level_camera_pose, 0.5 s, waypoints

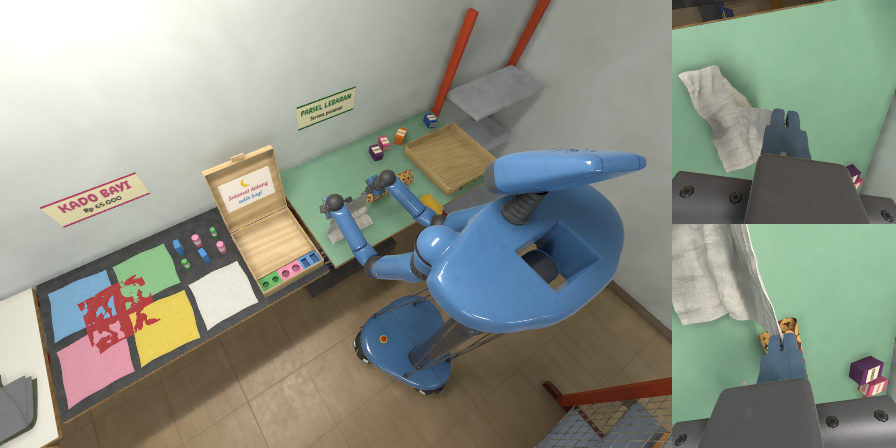R 228 1289 1035, -24 89 38, -48 -45 75, 2. L 24 1288 905, -12 89 43, -23 -45 86, 2. Base. Camera 2323, 4 84 54, 100 -5 0
R557822509476589538452455575002 L506822476488589543477455586002 B500500500

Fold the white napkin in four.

R553832514478591535451458576000 L503832481489591540477458588000
